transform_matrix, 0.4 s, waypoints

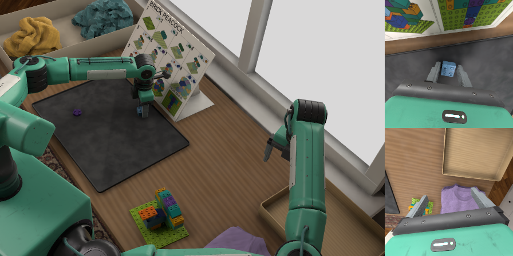R 624 -417 278, -1 0 -100, 0 -100 0, 110. L 741 186 22, 0 0 -100, -57 -82 0, 43. Camera -204 -578 1225, 60 34 -73, 58 -81 10
right matrix: 1.000 -0.001 -0.006 0.624 -0.001 -1.000 0.001 -0.417 -0.006 -0.001 -1.000 0.278; gripper: 0.110
left matrix: 0.822 -0.570 -0.001 0.741 -0.570 -0.822 0.003 0.186 -0.002 -0.002 -1.000 0.022; gripper: 0.043

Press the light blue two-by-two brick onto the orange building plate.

right matrix: 1.000 0.000 -0.001 0.623 0.000 -1.000 0.000 -0.417 -0.001 0.000 -1.000 0.278
left matrix: 0.817 -0.577 0.002 0.740 -0.577 -0.817 0.002 0.186 0.001 -0.003 -1.000 0.020; gripper: 0.003
